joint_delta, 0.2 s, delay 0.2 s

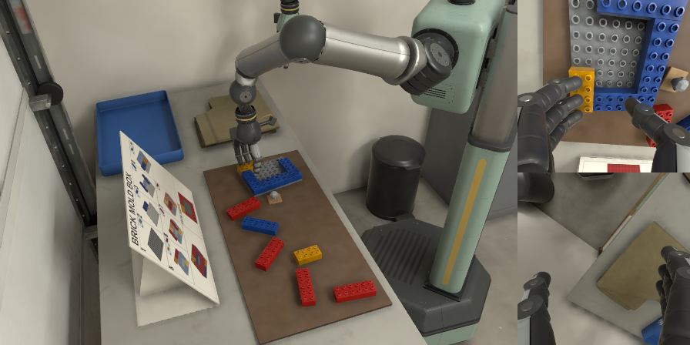R joints 127 -1 -119 78 -69 42 77, 559 23 233, 0 0 -100, 0 100 0, 126, tips 0 -75 145, 23 74 147, 0 74 147, -23 74 147. L joints -48 131 24 104 -59 19 101, 479 421 67, -8 6 -99, -83 54 10, 49, tips 0 34 144, 23 -33 147, 0 -32 147, -23 -33 147. Torso joints 671. Base. Camera -160 1326 938, 43 -64 -64, -85 -52 -6

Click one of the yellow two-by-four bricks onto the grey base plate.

R499495497493500503497500 L464500492490521481495501t500500500i500500500m500500500r500500500 B500500500
